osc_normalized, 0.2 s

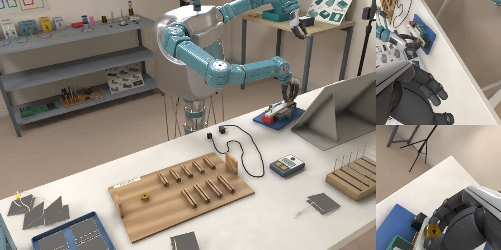R 539 -32 72, 0 1 -100, 44 90 1, 18, tips 15 30 124, 24 63 125, 6 62 125. L 495 368 271, 61 29 -73, 0 93 36, 22, tips 15 -28 124, 24 -65 125, 7 -66 125. Base. Camera 872 -1502 785, -46 74 -50, 87 50 -6

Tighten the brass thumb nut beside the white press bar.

[-0.003, -0.003, -0.018, 0.002, 0.000, -0.107, 0.93, 0.000, 0.000, 0.000, 0.000, 0.000, 0.000, 0.000, 0.000, 0.000, 0.000, 0.000, 0.000, 0.000, 0.000, 0.000, 0.55, 0.000, 0.000, 0.000, 0.000, 0.000, 0.000, 0.000, 0.000, 0.000, 0.000, 0.000, 0.000]
